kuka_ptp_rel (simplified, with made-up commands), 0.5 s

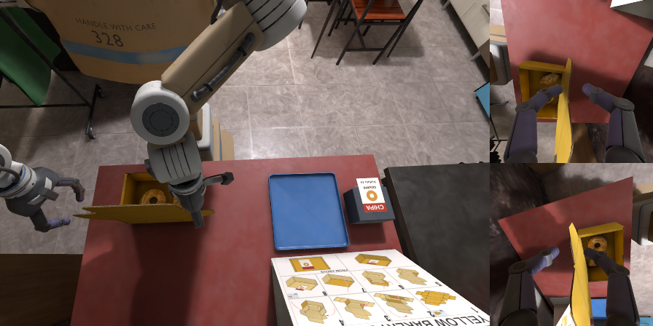R joints 118 7 -122 77 -65 26 -2, 482 -151 249, 12 0 -99, -95 29 -11, 39, tips 0 -28 146, 0 28 146. L joints 120 2 -128 75 -59 31 -4, 489 137 248, 11 -1 -99, 97 21 11, 31, tips 0 26 145, 0 -22 145. Torso joints 617. Base. Camera 603 218 800, -37 7 -93, 6 100 5

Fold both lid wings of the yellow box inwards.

R: PTP_REL {A1 -0.15, A2 -0.52, A3 -0.55, A4 -0.88, A5 0.32, A6 0.32, A7 -1.61}
R: GRIP(39.2)
L: PTP_REL {A1 -0.10, A2 -0.48, A3 -0.41, A4 -0.75, A5 0.00, A6 0.51, A7 -0.81}
L: GRIP(38.9)
L: SET_thumb({thumb_x 0.0, thumb_y 1.8, thumb_z 1.0})
L: SET_index({index_x 0.0, index_y -2.7, index_z 0.6})
